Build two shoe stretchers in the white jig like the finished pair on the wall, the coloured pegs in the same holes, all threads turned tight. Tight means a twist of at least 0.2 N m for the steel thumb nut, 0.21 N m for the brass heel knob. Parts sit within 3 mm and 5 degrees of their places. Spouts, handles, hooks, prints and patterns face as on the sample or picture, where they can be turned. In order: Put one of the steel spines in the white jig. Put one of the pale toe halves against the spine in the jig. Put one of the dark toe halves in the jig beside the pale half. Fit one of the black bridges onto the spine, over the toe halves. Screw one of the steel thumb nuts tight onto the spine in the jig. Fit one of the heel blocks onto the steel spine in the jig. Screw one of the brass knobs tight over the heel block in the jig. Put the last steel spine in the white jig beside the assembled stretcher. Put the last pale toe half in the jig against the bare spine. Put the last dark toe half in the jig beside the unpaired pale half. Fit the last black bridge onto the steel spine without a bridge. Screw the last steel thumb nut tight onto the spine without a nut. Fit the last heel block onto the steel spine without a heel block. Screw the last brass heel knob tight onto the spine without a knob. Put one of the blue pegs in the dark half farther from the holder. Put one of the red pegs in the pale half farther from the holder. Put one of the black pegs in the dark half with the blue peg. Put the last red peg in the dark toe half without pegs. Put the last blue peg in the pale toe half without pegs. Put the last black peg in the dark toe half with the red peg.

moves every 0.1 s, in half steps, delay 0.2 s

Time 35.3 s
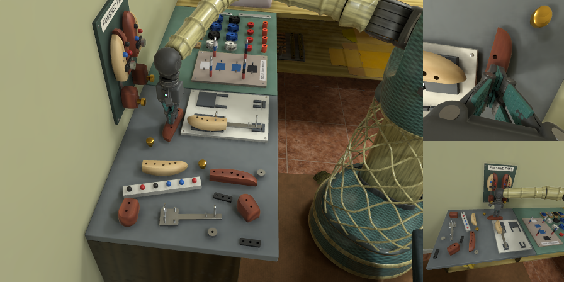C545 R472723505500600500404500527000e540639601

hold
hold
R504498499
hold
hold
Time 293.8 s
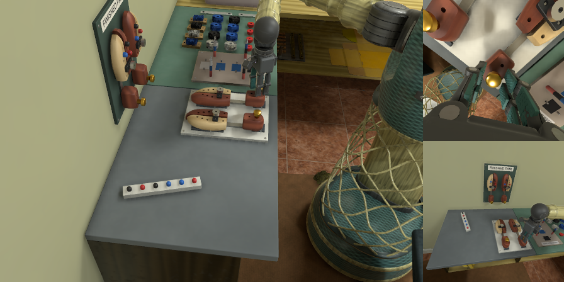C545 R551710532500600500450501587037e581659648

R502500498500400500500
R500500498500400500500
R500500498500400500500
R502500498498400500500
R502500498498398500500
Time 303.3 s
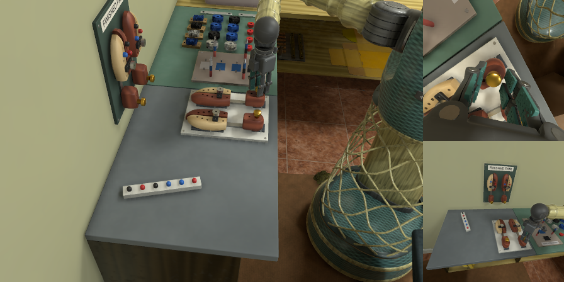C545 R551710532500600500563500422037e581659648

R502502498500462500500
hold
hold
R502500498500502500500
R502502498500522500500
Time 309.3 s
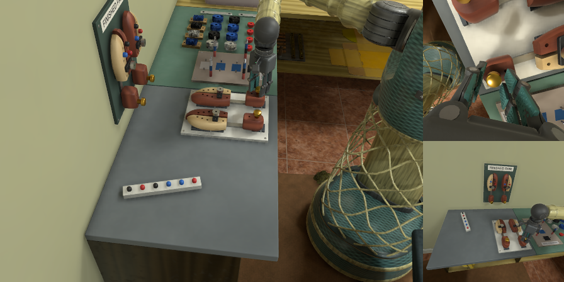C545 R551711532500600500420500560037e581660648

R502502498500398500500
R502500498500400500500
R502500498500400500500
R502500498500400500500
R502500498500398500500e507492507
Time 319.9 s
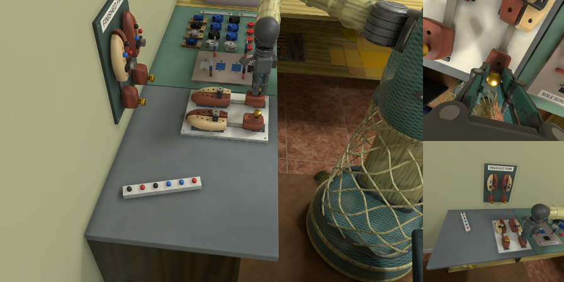C545 R551711532499600499506501600025e581660648

R502504498502562500500
R500504498500552500500
R500504498500532500500
hold
R502502498
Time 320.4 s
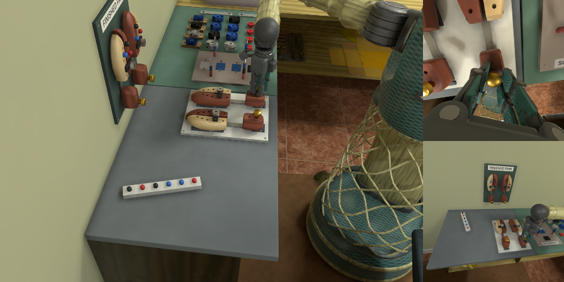C545 R551711532500600500560500580025e581660648

hold
R502502498500504500512
hold
hold
hold
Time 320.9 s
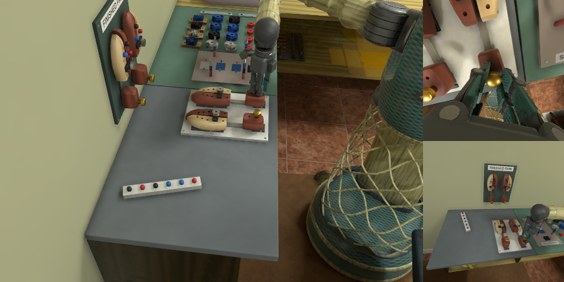C545 R551711532500600500562500578035e581660648

hold
hold
R500496498
R500490498
R502484498
R502480498
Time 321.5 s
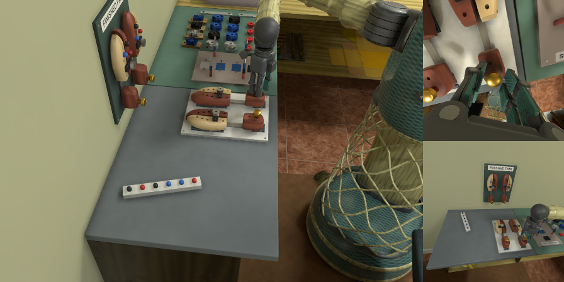C545 R551711532500600500563500578037e581660648

R502476498
R500474498
R497476493
R493476486500498502491
R484478477502498502500
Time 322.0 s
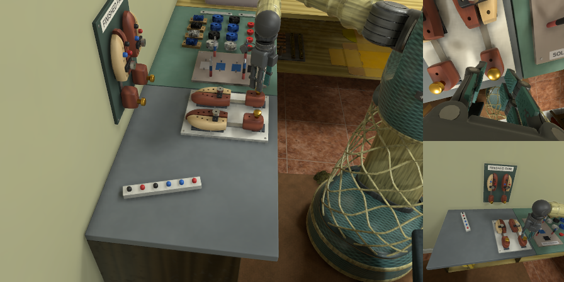C545 R551704532500600500563500578037e580661647

R478478465504500503500
R471486451505500505500
R463492442505500507500
R454498432505500507500
R446500422506498509500
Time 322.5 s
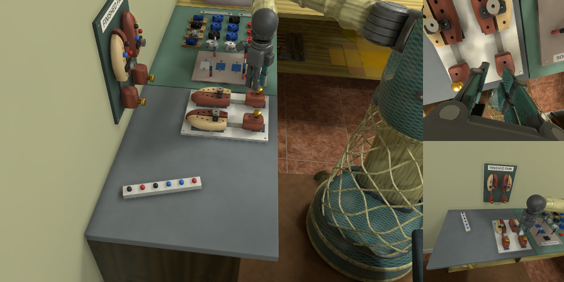C545 R543699521496600503562500578028e566656637

R438502410508498512500
R432500401508498512500
R431500397508498512500
R429500396508498512500
R429502396506498511500e440484390
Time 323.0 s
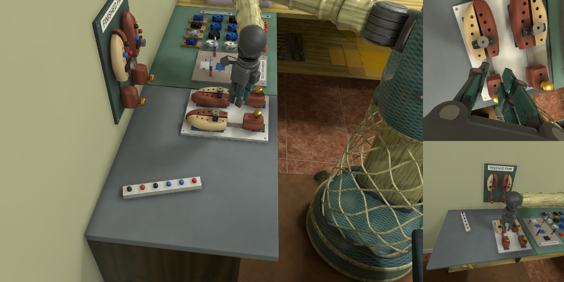C545 R526699497488599510561500579028e543648610

R429504396506498513500
R429512396507500514500
R427518396507500514500
R428526398507498514500e468494394
R432530401506496513500e474504395
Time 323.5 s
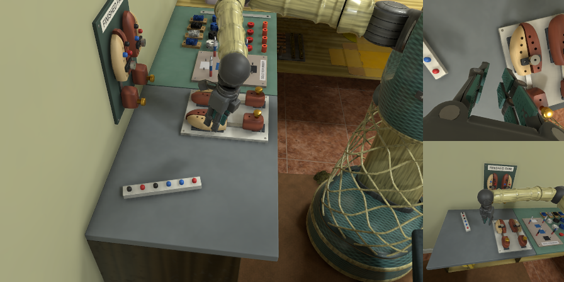C545 R506701468478596518560499580028e528642578

R438532410506498511500
R444530420506498511500
R452530433504498511500
R458530443502498509500e494510436
R468526457503498507500e496516448
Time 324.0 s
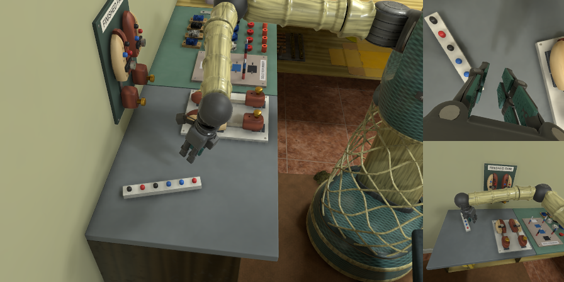C545 R489709444469592524559499581028e523642549

R476522467
R484514478499500504500
R490508488501500504500
hold
hold
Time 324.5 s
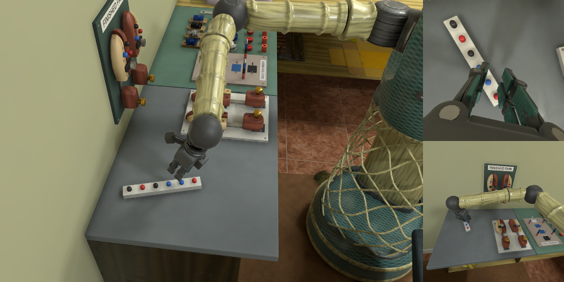C545 R483714436466591525559499581028e523644538

hold
hold
hold
R504498501
R504498501
hold
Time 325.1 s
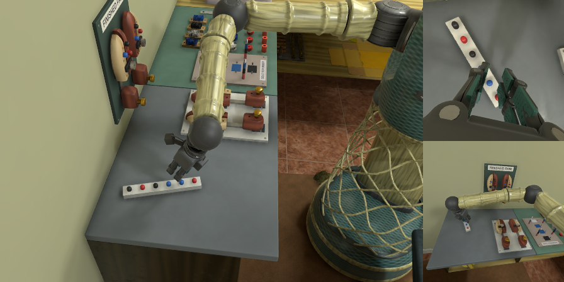C545 R483714436466590525559500581028e523644538

hold
R500506502
R497512504
R497520504
R499526504
R500528502
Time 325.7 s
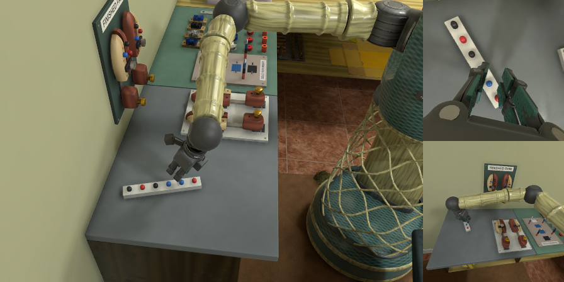C545 R482716436466590525559500581028e523644539

R502526500e500514502
R502520498e500514502
R502514500e499514504
R502506500e500504508
hold
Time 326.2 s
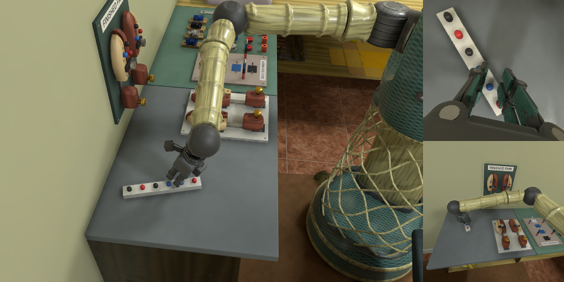C545 R482723437466590526559500581028e522647538

hold
R502502500500500500500
R502502500500500500472
hold
hold
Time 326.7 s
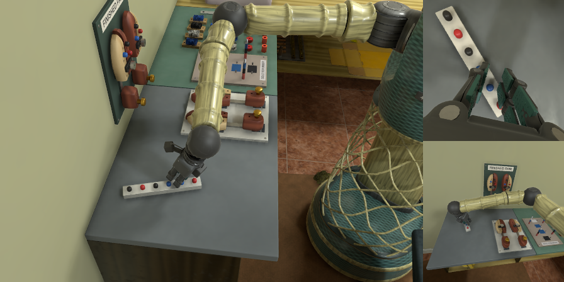C545 R482723437466590525559500581025e522648538

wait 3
R504496501
R504488501
R502474500
R502464500
R505460505500498500500
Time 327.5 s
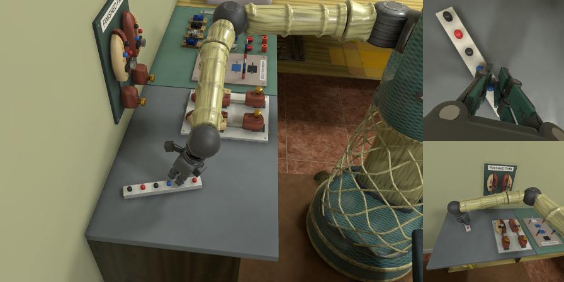C545 R482722437466590525559500581014e522647539

R507458514500496500500
R509460528500494498500e502490543
R512458543498490498500e503494560
R515462560498486498500
R520464573498482498500
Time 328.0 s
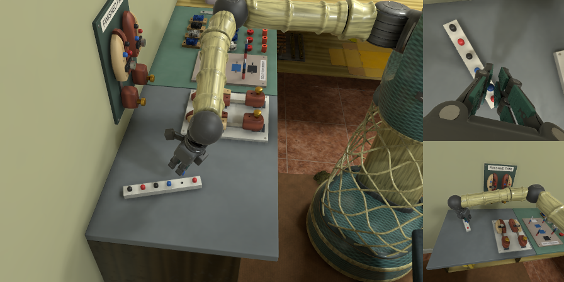C545 R483712440465591524556500583014e523643544

R526474587501478496500
R527482599501474496500e524510625
R531492614498470498500
R533498625498468498500
R535500631500466498500
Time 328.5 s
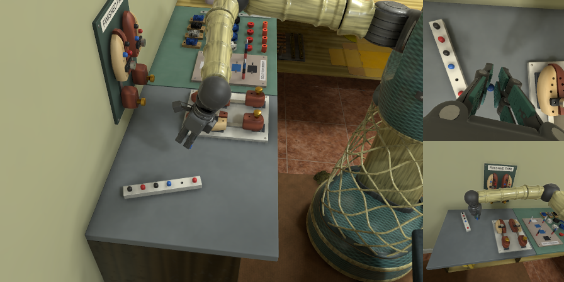C545 R488704461463592516539500592014e526642570

R534502629500466498500
R534504625500468500500
R536506619500468500500
R533506612500470502500
R530508606502472502500
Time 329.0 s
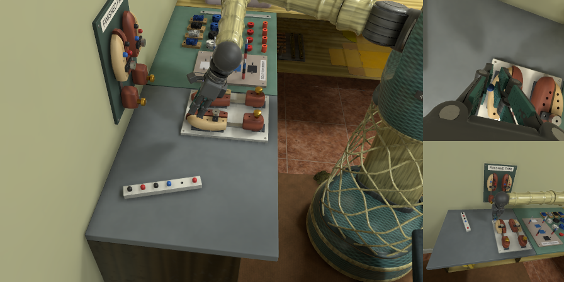C545 R496704496461592503509501600014e544648611

R525508593502476502500e595532596
R519508577500480502500e588522581
R517508560502484502500
R515508548502488502500
R510506533500492502500
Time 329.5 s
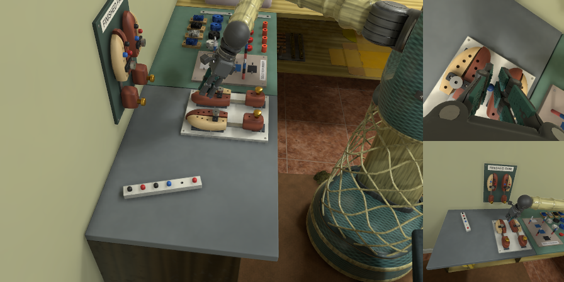C545 R503706523459591493484501599014e569657639

R506504520500496500500
R502502509500498500500
hold
hold
hold
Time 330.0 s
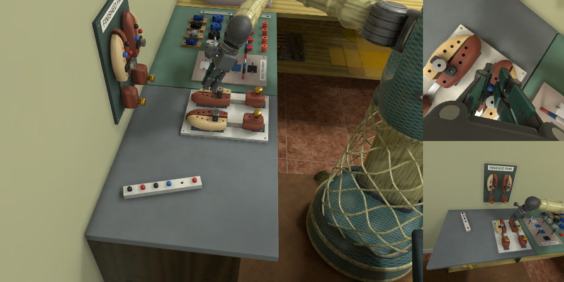C545 R505707531459591490477500597014e578660646

hold
hold
R503502496
R501502494
R501502496
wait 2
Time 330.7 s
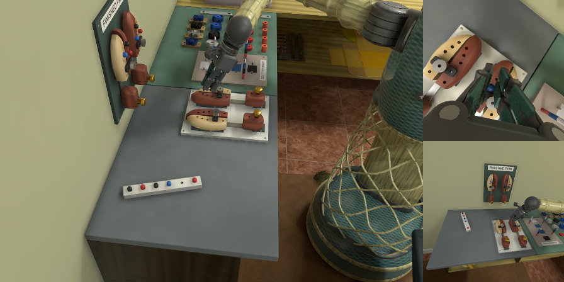C545 R505707531459591490477500597014e578660646

hold
R502502500
R500502502502500500500
R500504502
R500508502
R500512500500500498500
R502512500
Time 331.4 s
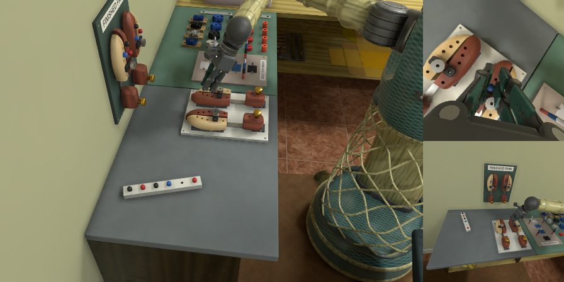C545 R505708531459591491477500597014e578660646

R502512498
R502512498
R502512498
R502512500
R502512500
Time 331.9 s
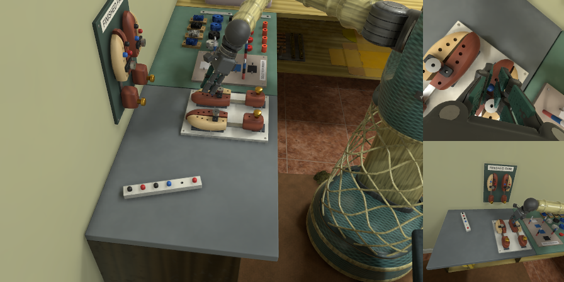C545 R504711531459591491477500597014e578660646

R502510498
hold
R500506500
hold
hold
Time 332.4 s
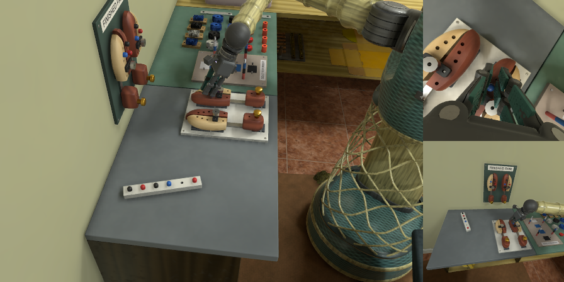C545 R504713531459591491477500597014e578659646

R500508500
R500512500
R500516498
R498520498
R498522500
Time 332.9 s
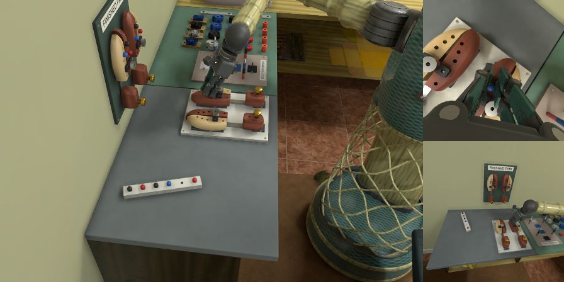C545 R504714531459591490477500597014e578659646

R498524500
R498522500
R498524500
hold
hold
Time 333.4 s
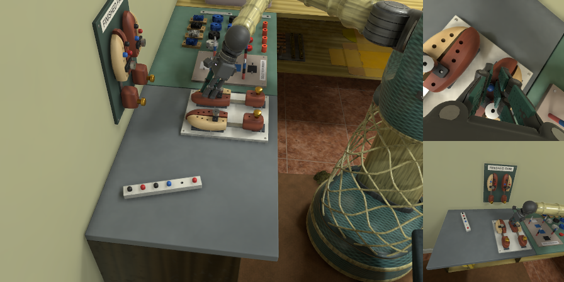C545 R504715531459591491477500597014e577659646

R498522500
R498518500
R498512500
R500506500
R500504498
R500502498
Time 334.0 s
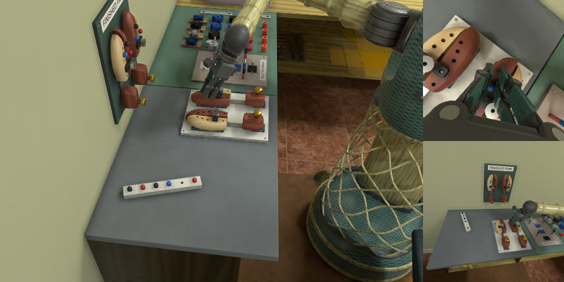C545 R504715531460591490477500597014e578660646

hold
R500502498500500502510
R500502498500500502506
hold
hold
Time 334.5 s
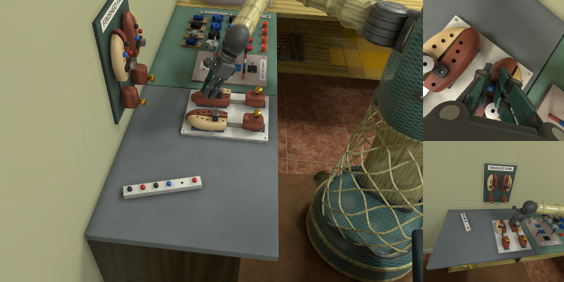C545 R504715531459591490477500597023e578660646

hold
hold
R502498498
R502490498
R502482500
R502476500
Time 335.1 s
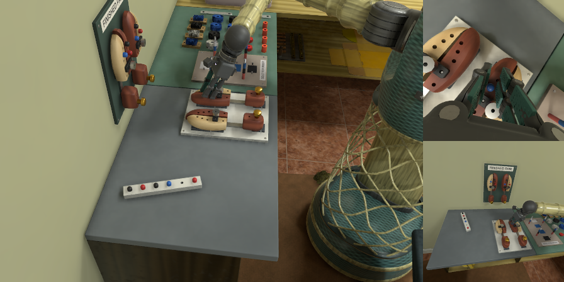C545 R504715531459591490477500597020e578660646

R501472496
R500472492
R499474485500504500500
R499474475500506500508
R498474461502508498500
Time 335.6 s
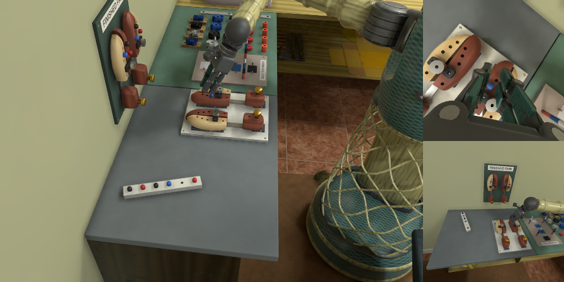C545 R504707530459591491478500598020e576660645

R496476448502510498500
R493482433500514498500
R491490421500516498500
R490496406500520500500
R488500396500522500500
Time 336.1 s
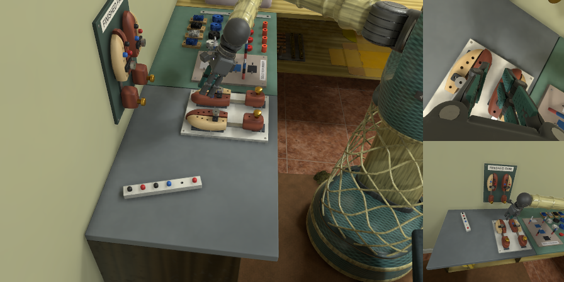C545 R502702517460591495487500599028e565656636

R488500384500524500500
R487502379500526500500
R486508375500526500500
R486514375500526502500
R487520377500526502500e445484367
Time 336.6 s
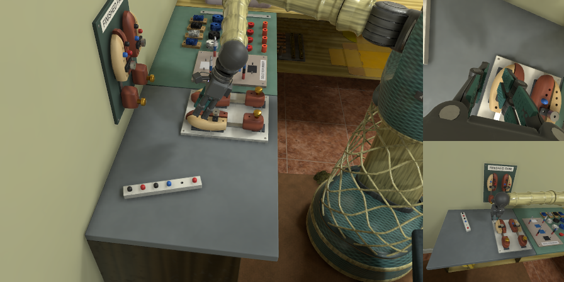C545 R498702483461592505512499599028e537646599

R488524384500524502500e455496375
R488528394500522502500e466500383
R488526406499520504500e476500395
R491526421499516504500e483506409
R493524433499514504500
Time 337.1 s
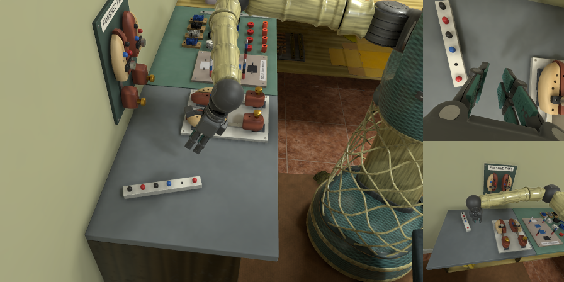C545 R494709452462591515534499594028e525643563

R494522448500510502500
R498520459500508502500
R499512473498506502500
R501506484
R501500494500502502500
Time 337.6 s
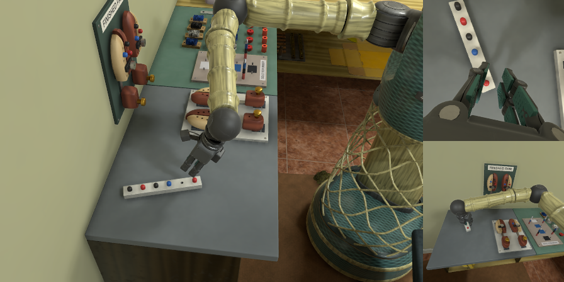C545 R493714438462591519543500590028e523644546

hold
R502500500
hold
hold
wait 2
R504498503
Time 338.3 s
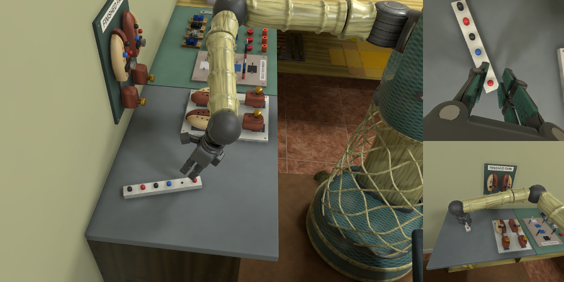C545 R492715437462590519544500590028e523644545

hold
hold
hold
R500506502
R497512504
R497520504
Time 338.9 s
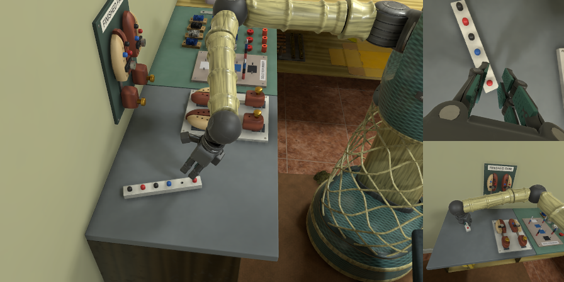C545 R492715438462590519544500590028e523644545

R499526504
R502528502e499520504
R502526500e499520504
R502522500e500512502
R502516500e501502506
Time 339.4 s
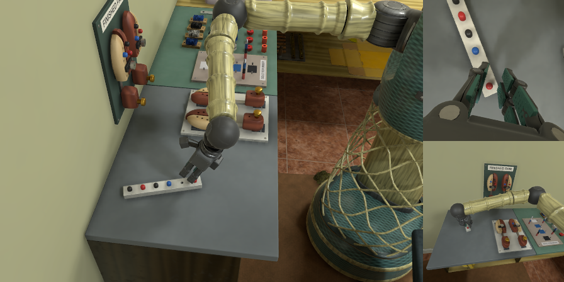C545 R492721438462590519544500590028e523646545

R504508501e500504508
Re500500508
R500502500500500500490
R502504500500500500472
hold
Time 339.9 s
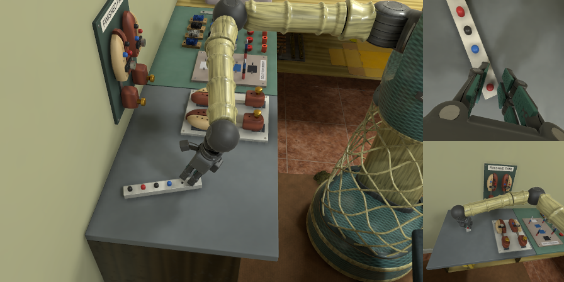C545 R492723438462590519544500590027e523647545

hold
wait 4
R502496500
R502488500
R502476500
R504466501
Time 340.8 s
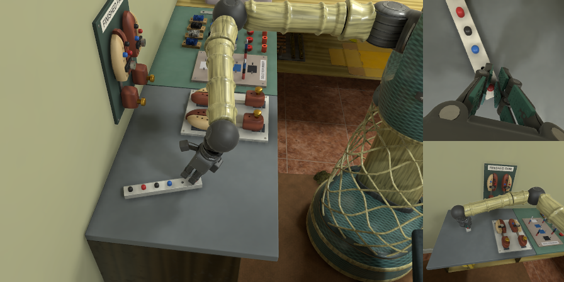C545 R491723438462590519544500590014e523647545

R505458507
R505454517e502488529
R506452530e504490544
R508454544e506490554
R509454559
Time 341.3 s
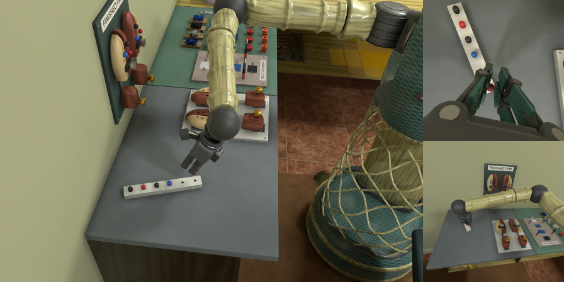C545 R492711442462590519544500590014e523643550

R513458570
R516464585
R518472597
R519484612e530516618
R519494622
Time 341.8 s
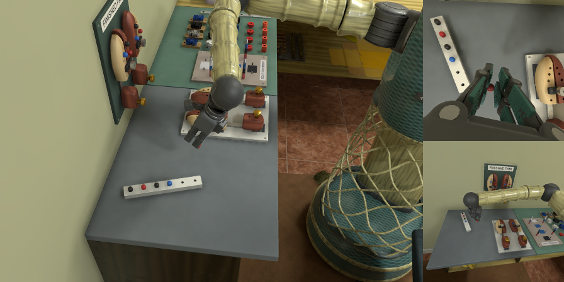C545 R495701463461590518544501590014e527641572

R518500628
R520502628
R522502629
R522504627
R522508625
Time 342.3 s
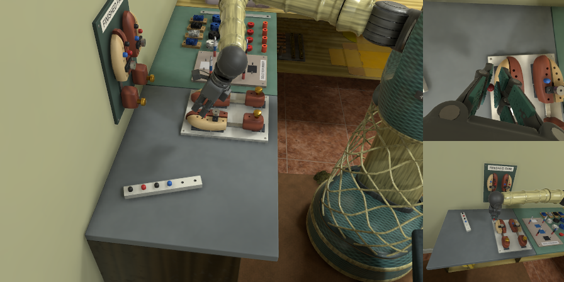C545 R499700497461590518544501590014e540647605

R521514622
R518514614
R515514601
R514514586e572520567
R512514572
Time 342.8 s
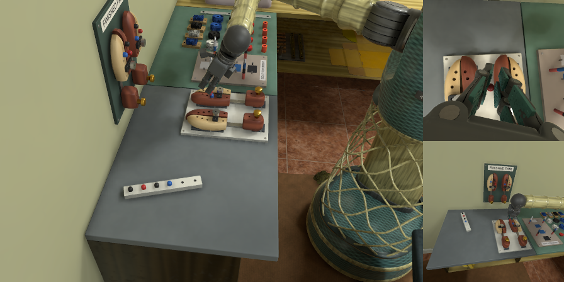C545 R504703529461590518544501590014e562656633

R512514555
R508512542
R504508529
R505506517
R503504507
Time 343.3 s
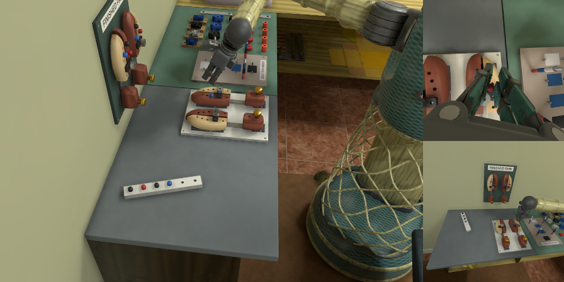C545 R506706543461590519544500590014e573659643

hold
hold
hold
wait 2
R501500496
hold
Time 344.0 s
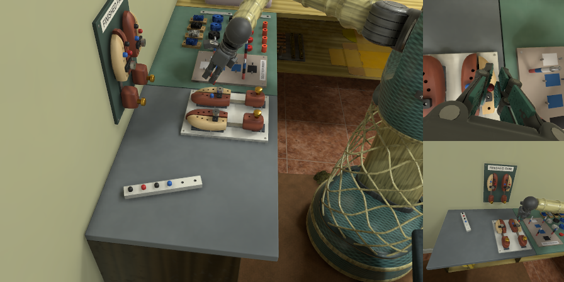C545 R506707545462590519544500590014e575659644

hold
hold
R502502498500502498500
R502504498
R500506498
R500508500
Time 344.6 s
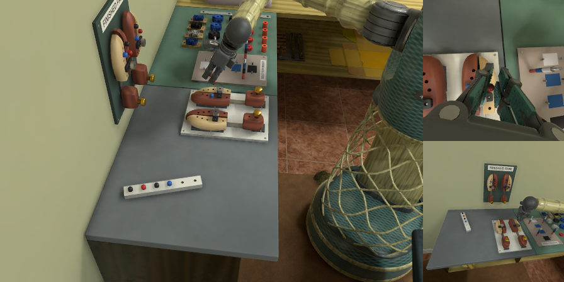C545 R506707544462591519545500589014e575659644

R502510500
R502512500
R502512498
R502512498
R502512498
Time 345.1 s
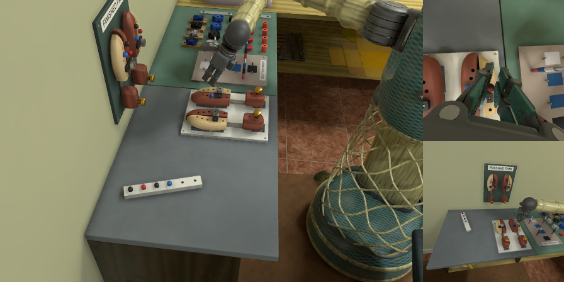C545 R506710544463591519545500589014e575659644

R502512500
R502512500
R502510500
R502506498
R502506498
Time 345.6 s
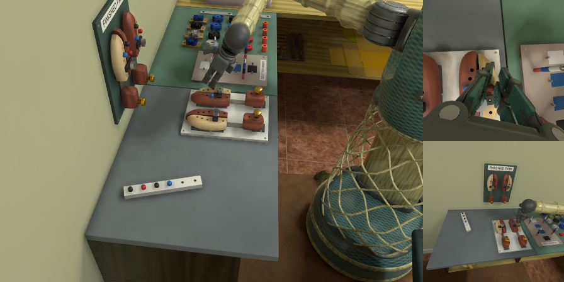C545 R506712544462591519545500589014e575659644

hold
hold
R500506500
R500512500
R500516500
R500518500
